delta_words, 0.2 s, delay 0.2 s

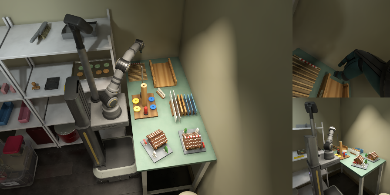R -57 1148 1501, 6 99 15, 12 -16 98, 9, tips 12 24 105, 13 55 106, 6 37 62. Base. Camera 2243, -1 77 64, 100 1 0

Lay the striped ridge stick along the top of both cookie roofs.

R left 51 down 97 away 70 tipnear 2 ccw 13 tipright 3 close 1t500500500i500500500m500500500
